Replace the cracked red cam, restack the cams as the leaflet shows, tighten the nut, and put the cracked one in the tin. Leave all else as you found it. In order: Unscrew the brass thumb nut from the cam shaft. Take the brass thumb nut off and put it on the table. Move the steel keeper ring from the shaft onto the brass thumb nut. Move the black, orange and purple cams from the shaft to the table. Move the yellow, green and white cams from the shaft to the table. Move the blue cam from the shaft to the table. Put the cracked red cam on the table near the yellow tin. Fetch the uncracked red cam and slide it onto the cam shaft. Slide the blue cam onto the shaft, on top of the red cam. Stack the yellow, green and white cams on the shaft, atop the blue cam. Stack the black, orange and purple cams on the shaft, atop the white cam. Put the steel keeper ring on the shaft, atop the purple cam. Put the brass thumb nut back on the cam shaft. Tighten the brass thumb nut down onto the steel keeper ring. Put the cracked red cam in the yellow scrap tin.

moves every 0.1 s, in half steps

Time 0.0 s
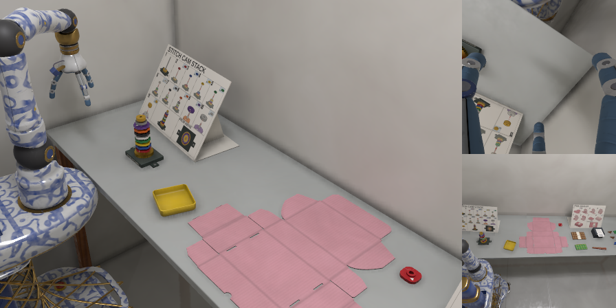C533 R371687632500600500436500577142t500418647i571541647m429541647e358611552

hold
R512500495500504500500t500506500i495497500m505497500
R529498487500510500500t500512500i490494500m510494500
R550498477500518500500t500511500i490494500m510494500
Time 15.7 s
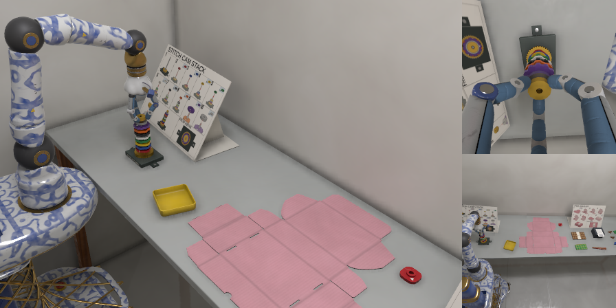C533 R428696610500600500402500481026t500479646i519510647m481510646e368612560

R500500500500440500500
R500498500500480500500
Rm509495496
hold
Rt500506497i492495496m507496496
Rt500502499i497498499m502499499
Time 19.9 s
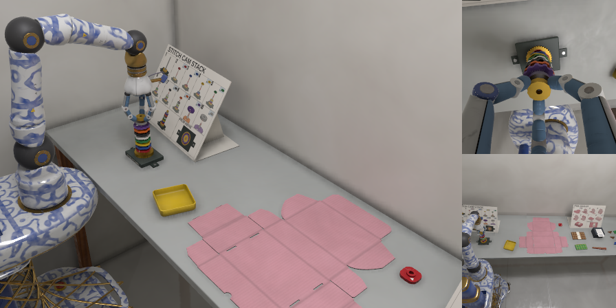C533 R428696610500600500512500401027t500479647i518511647m481511646e368612560

R498498499500392500500
R500498500500392500500
R500498500500392500500
R500498500500392500500i490493495
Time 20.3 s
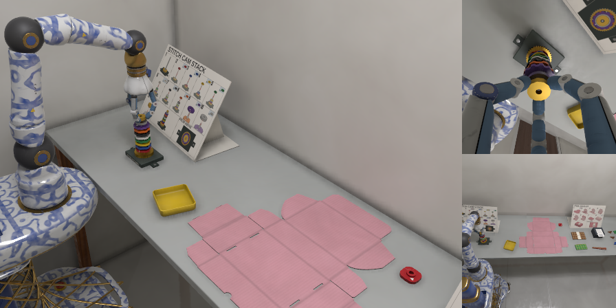C533 R428696610500600500581500442026t500479646i518511646m481510646e367612560

R500498500500392500500
R500498500500392500500
R500498500499392502500
R500498500499392502500
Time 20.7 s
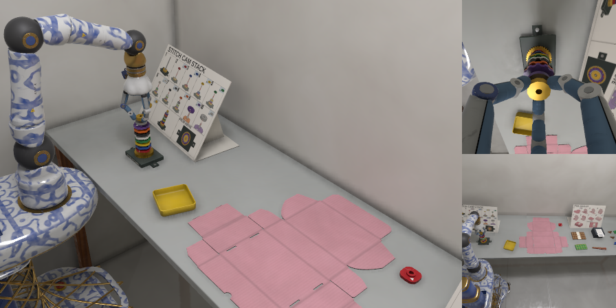C533 R428696610500600500598500521026t500479646i518511646m481510646e367612560

R500498500500394500500
R500498500500392500500
R500498500500392500500
R502498501500392500500
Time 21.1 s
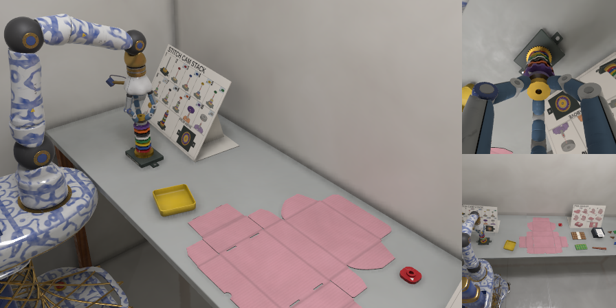C533 R428696610500600500551500586026t500479646i518510646m481510646e367612560

R502498501500392500500t500509496m511496495
R500498500500392500500
R500498500500392500500
R500498500500394500500
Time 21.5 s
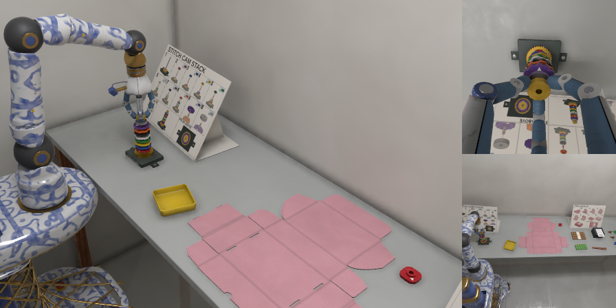C533 R428696610500600500470500595026t500479646i518510646m482511646e367612560

R500498500500392500500
R500498500500392500500
R499498502500392500500
R499498502500394500500
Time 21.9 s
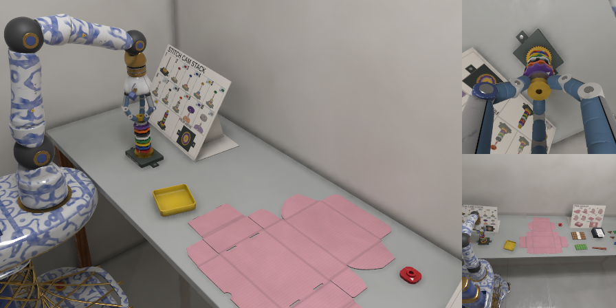C533 R428696610500600500409500542026t500479646i518510646m482511646e367612560

R500498500500392500500m509495496
R500498500500392500500
R500498500500400500500
R499498502500438500500
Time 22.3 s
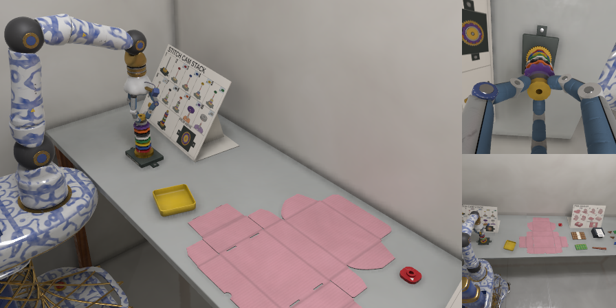C533 R428696610500600500407500464026t500479646i518511646m481511646e368612560

R499498502500478500500
hold
hold
Rt500506497i492495496m507496497
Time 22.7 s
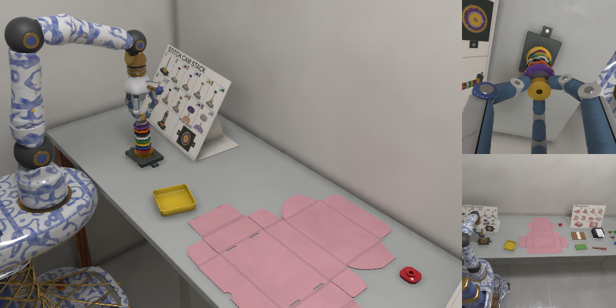C533 R428696610500600500411500455026t500479646i518511646m481511646e368612560

R500498500500510500500t500502499i497498499m502499499
R500498500500548500500t500499500i501500500m499500500
R500500500500588500500t500499500i501501500m499500500
R500500500500606500500t500498500i501502500m498500500
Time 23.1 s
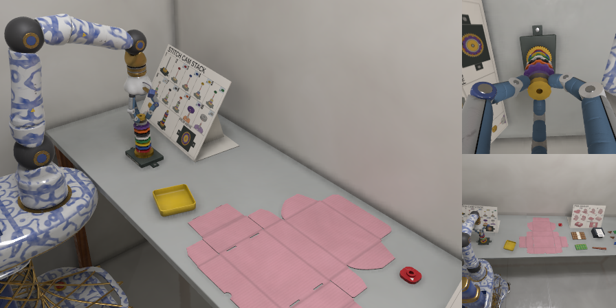C533 R428695610500600500400500499030t500477646i521511647m480512646e368612560

R500500500500608500500t500498500i501502500m498501500
R500500500500608500500t500496500i503502500m496502500
R500500500500608500500m498501500
R500500500500608500500m498501500
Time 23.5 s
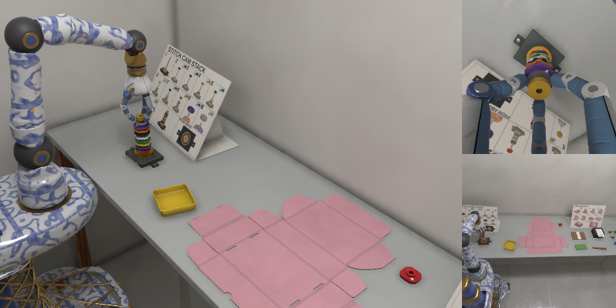C533 R428696610500600500433500574037t500474646i523513647m477513646e368612560

R500500500500606500500
R500500500500606500500t500499500m499501500
R500500500500608500500
R500500500500608500500
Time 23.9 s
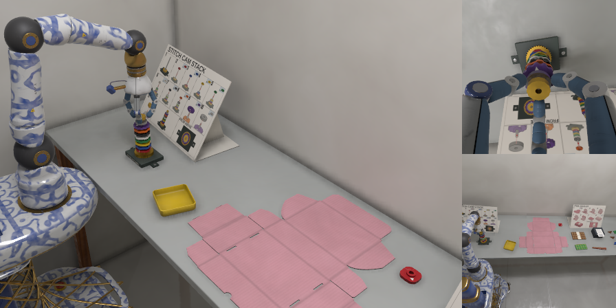C533 R428696610500600500509500600039t500473646i524513647m477514646e367612560

R500498500500608500500
R500498500500608500500
R500500500500608500500
R501500498500608500500
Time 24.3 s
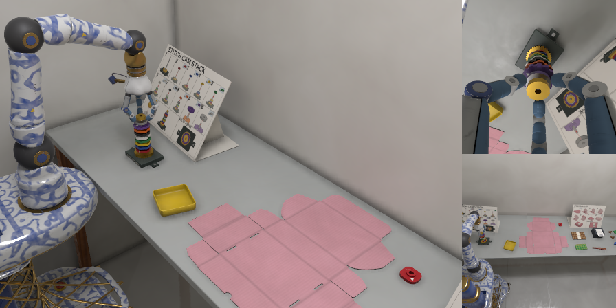C533 R428696610500600500580500560039t500473646i524513647m476514646e367612560

R501500498500606500500
R500500500500608500500
R500500500500608500500
R500500500500606500500
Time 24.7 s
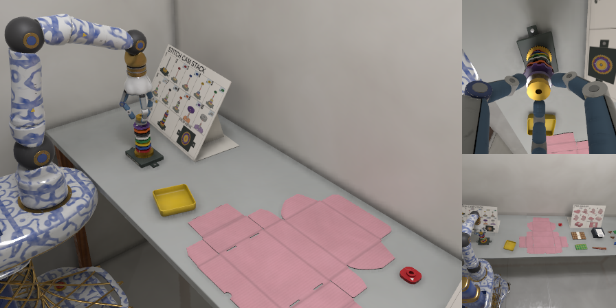C533 R428696610500600500598500481039t500473646i524513647m476514646e368612560

R500500500501606498500
R500500500501606498500
R500500500500608500500
R500500500500608500500
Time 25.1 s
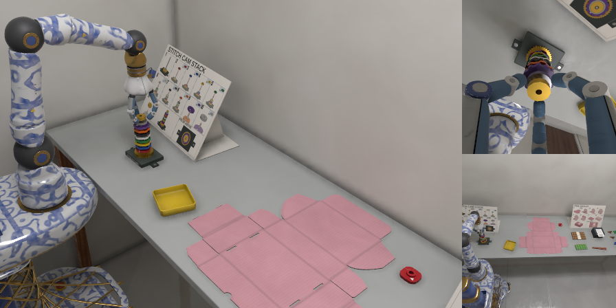C533 R428696610500600500553500415039t500473646i524513647m476514646e368612560

R500500500500606500500
R498498499500608500500
R500498500500608500500t500502500i497498499m501499500
R500500500501608498500t500504500i495497499m503498500
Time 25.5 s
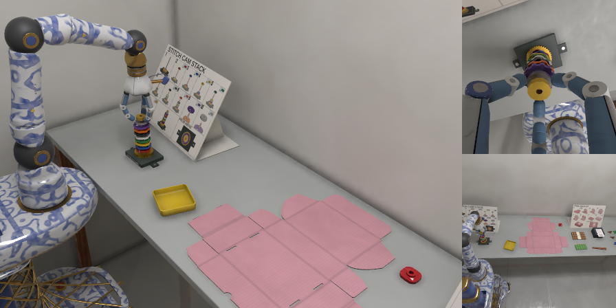C533 R428696610500600500483500401038t500473646i524513647m476514646e368612560

R500500500501600498500t500504500
R500500500500560500500t500504500i496498500m503498500
R500500500500512500500t500504500i500501500m503498500
R500500500500456500500t500504500m503498500
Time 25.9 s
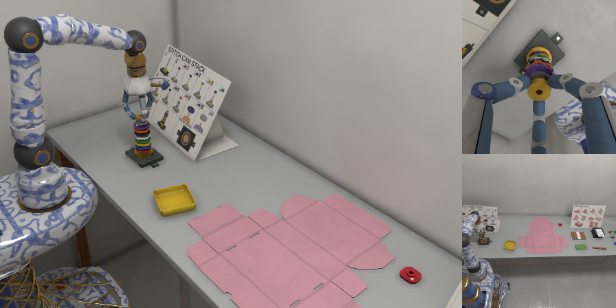C533 R428696610500600501441501419030t500478646i520511647m480512646e367612560

R500500500500412500500t500499500i499500500m499500500
R500500500500394500500t500503498i494496498m504499498
R500498500500392500500t500506497i490494496m509496496
R500498500500392500500t500509497i489493495m511494495
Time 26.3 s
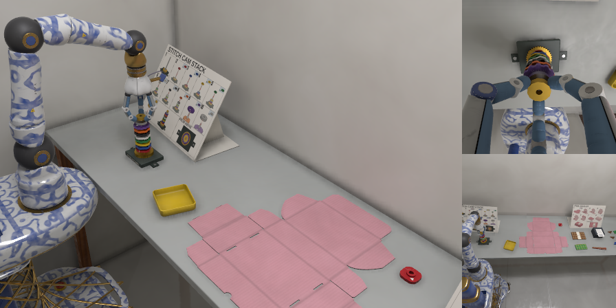C533 R428696610500600500512500401028t500478646i518511646m480511646e367612560

R500498500500392500500t500508497
R500498500500392500500
R500498500500394500500m510495496
R500498500500392500500
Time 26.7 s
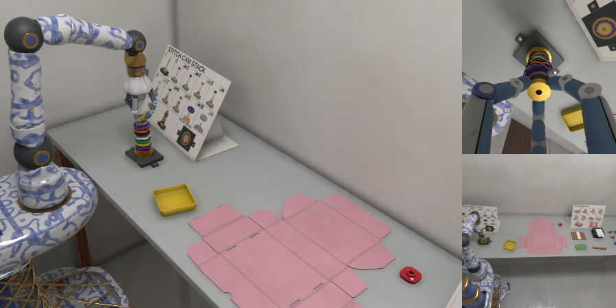C533 R428696610500600500581500442027t500479646i518511646m480510646e367612560

R500498500500392500500
R500498500500392500500
R500498500500394500500
R500498500500392500500
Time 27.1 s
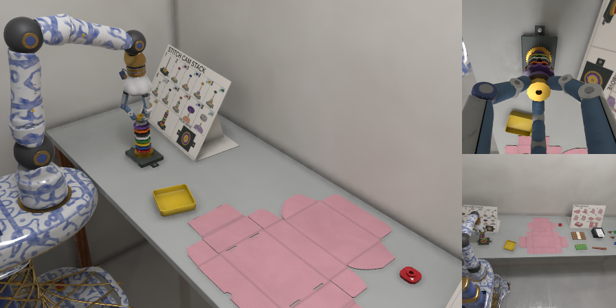C533 R428696610500600501598500520027t500479646i518511646m480510646e367612560

R500498500500390500500
R502498501500392500500
R502498501498394499500
R500498500498392499500
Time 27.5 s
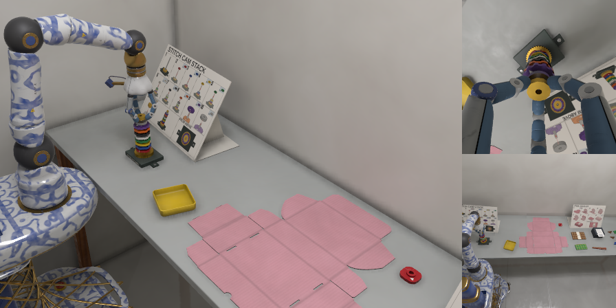C533 R428696610500600500551500586026t500479646i518510646m481510646e367612560

R500498500500392500500
R500498500499392502500
R500498500500392500500
R502500501500392500500
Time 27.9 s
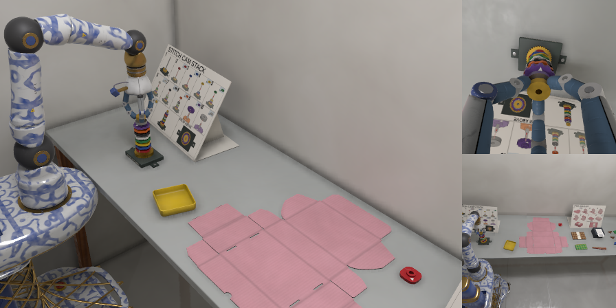C533 R428696610500600500461500592026t500479646i518511646m481510646e367612560

R500498500500392500500
R499498502500392500500
R500498500500392500500
R502498501500392500500
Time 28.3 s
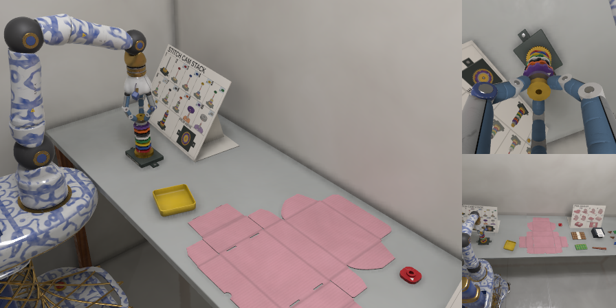C533 R428696610500600500405500533026t500479646i518511646m481510646e367612560

R499498502500392500500
R499498502500392500500
R500498500500400500500
R500498500500438500500
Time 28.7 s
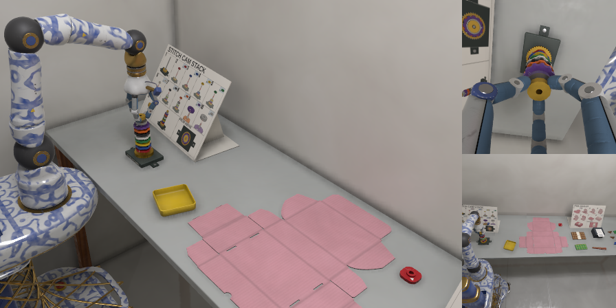C533 R428695610500600500409500459026t500479646i518511646m481510646e367612560

hold
Rt500506497i492494496m506496497
Rt500505498i494495497m505497498
Rt500504499i495496498m503498499
Rt500501499i498499499m501499499
R500500500500508500500t500499500i500501500m500500499
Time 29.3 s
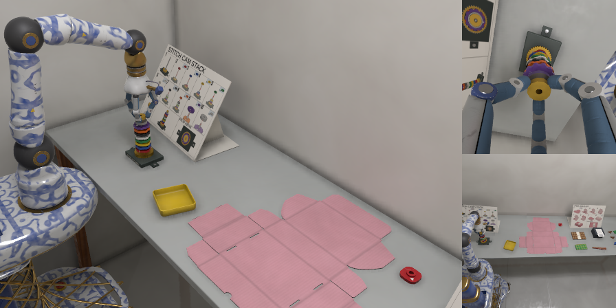C533 R428695610500600500410500456027t500478646i519511646m481511646e367612560

R500500500500544500500i501501500m499501500
R500500500500584500500t500498500i501501500m499501500
R500500500500600500500t500498500i502501500m498501500
R500500500500602500500t500496500i503502500m497502500
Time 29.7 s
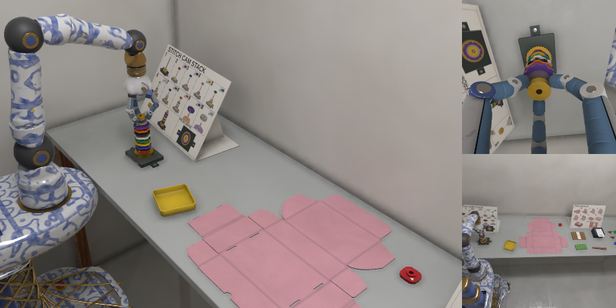C533 R428695610500600500400500507032t500476646i521512647m479512646e367612560

R500498500500604500500m497501500
R500498500500604500500
R500500500500602500500t500499500m498501501
R500500500500602500500i501501500
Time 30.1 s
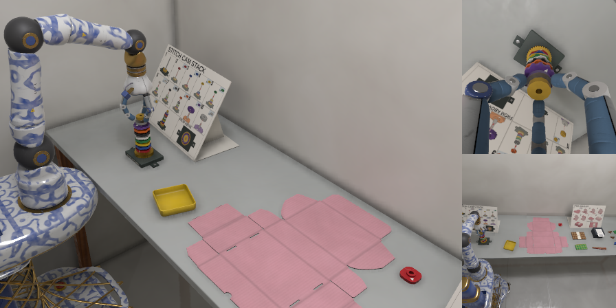C533 R428695610500600500436500577038t500473646i523513647m477513646e367612560

R500500500500604500500
R500500500500604500500t500499500
R500500500500604500500
R500500500500602500500
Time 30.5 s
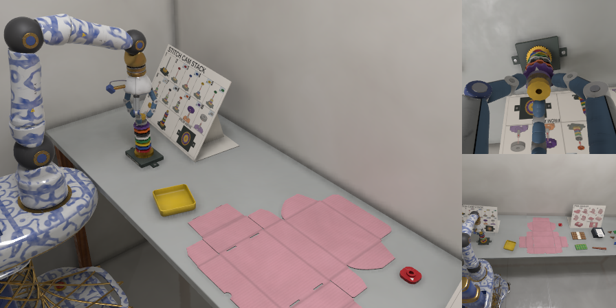C533 R428695610500600500511500599040t500472646i524514647m476514647e367612560

R500500500500602500500
R500500500500604500500
R500498500500604500500
R500498500500604500500
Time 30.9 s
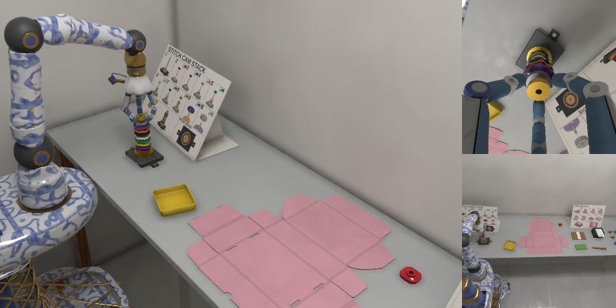C533 R428695610500600500579500562040t500472646i524514647m476514647e367612560

R500500500500602500500
R500500500500602500500t500502500i497498500m503499500
R500500500501604498500t500504500i495497500m505497500
R500500500501596498500
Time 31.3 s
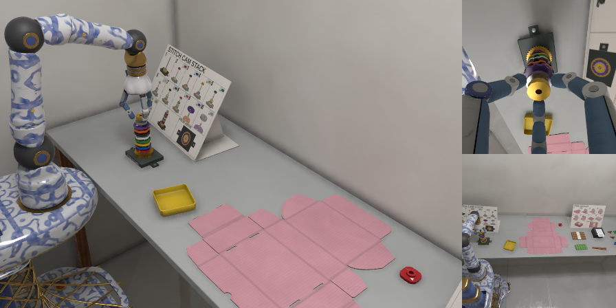C533 R428695610500600500599500487036t500474646i522513647m478513647e367612560

R500500500500558500500t500504501i495497500m505497500
R500500500500512500500t500504501i495497500m505497500
R500500500500458500500t500505500i498499500m500500499
R500500500500416500500t500502499i498499499m503498499
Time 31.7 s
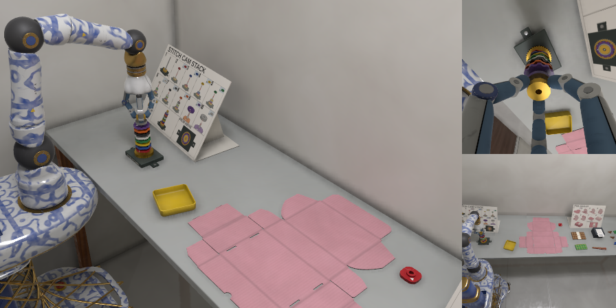C533 R428695610500600500597500476028t500478647i519511648m480511648e367612560

R500500500500398500500t500504498i493495497m508497497
R500498500500396500500t500507497i490493495m513494495
R500498500499396502500t500509496i488492494m514494494
R500498500499396502500
